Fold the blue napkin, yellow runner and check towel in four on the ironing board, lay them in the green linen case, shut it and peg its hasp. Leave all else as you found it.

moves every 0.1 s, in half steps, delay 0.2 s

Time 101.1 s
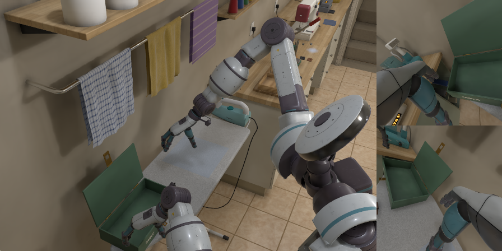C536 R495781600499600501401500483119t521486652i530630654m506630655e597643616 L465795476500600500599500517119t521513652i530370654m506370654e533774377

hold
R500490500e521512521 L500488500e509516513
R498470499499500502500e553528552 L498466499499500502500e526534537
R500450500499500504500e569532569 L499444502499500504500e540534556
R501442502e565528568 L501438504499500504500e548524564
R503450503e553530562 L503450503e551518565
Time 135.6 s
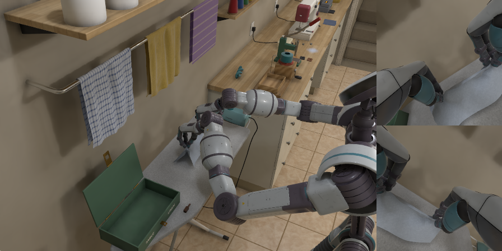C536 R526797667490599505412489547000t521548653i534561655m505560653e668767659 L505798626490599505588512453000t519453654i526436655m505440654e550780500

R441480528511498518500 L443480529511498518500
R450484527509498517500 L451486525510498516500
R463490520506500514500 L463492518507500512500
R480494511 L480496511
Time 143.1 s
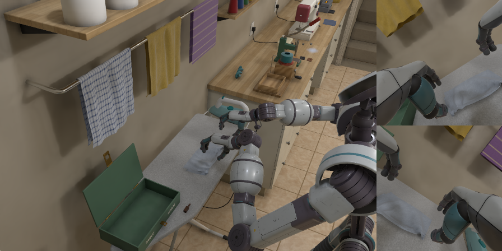C536 R562795653469594516417465543060t521518653i530598655m505598654e713769658 L538795604470594516583534456060t521482653i530402655m506402654e565802479

hold
hold
R499502502 L498500501
hold
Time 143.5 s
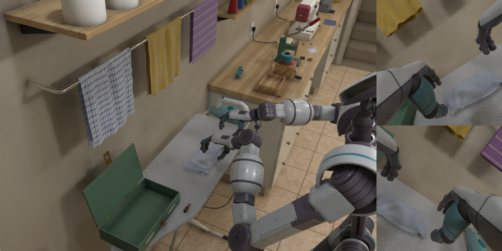C536 R562794653469594516417465543060t521518653i530598655m505598654e712769658 L538795604469594516583535456060t521482653i530402655m506402654e565802479

R499500502
L498500499
hold
hold
R504500507 L498502508496512499500t500499500m500501500
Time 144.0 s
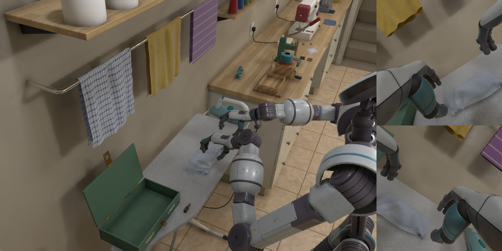C536 R562794653469594516417465543060t521518653i530598655m505598654e712769658 L537795604469594516583535456060t521482653i530402655m506402654e565802479

R509500517 L497504518494528498500
R515502525499500498500 L493506525490540497500
R518504530 L491510529489548495500e457464477
R517502532 L489512530489552495500e451458477
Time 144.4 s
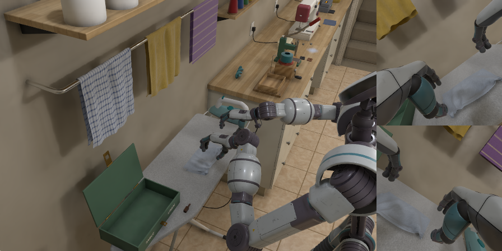C536 R563794655469594516417465543060t521518653i530598655m505598654e714768659 L537795606471594517579533448059t521482653i530402655m506402654e563801478

R517502532 L488510532489552495500e451456481
R520502531499502498500 L490512533489552495500e455454491
R520500531 L490508533489552495500
R520500531499500498500 L489510530489552495500
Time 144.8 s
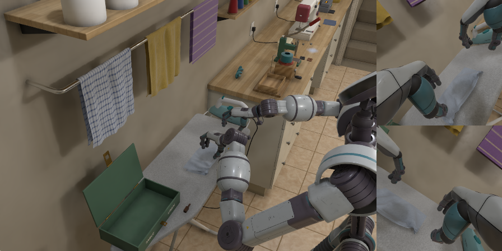C536 R566795661470594516416467543060t521518653i530598655m505598654e718763660 L536798612480597516557525422058t521481653i530402655m506402654e554793475

R517504532 L490512533490552493500
R517502532498500499500 L490512533490552493500
R518502530498500499500 L490512534489552495500
R517500526 L492518535489552495500
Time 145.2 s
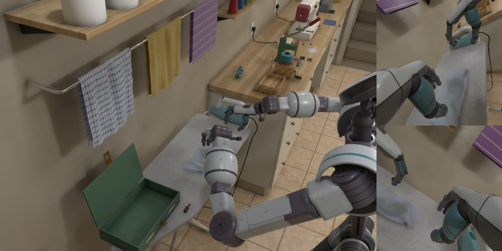C536 R570795668472595515416468544060t521518653i530598655m505598654e723757662 L534800619488598513525516405058t521481653i530402655m506402654e545782476

R514500523 L494524536489552495500
R508502515 L494536534489550495500
R503500509 L495544536489548495500
R501500502501500498500 L496550534489544495500
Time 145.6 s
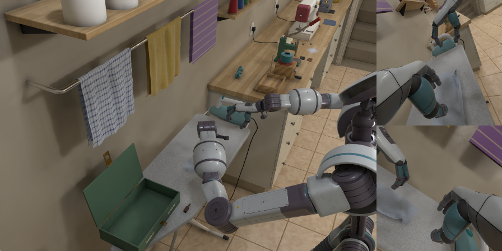C536 R574795673472595514416469544060t521518653i530598655m505598654e726752663 L533804626495600507484506401058t521481653i530402655m506402654e540773485

R502500501 L499550531491538495500
L500546521494528498500
L500540513496518499500
L501536504
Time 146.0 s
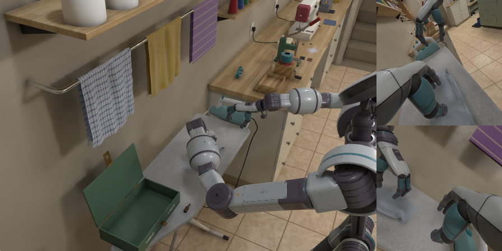C536 R574795674473595515416469544060t521518653i530598655m505598654e727751663 L532815633500600501456501410058t521481653i530402655m506402654e542769500

L501532502
L500526500
L500518500
L498510499
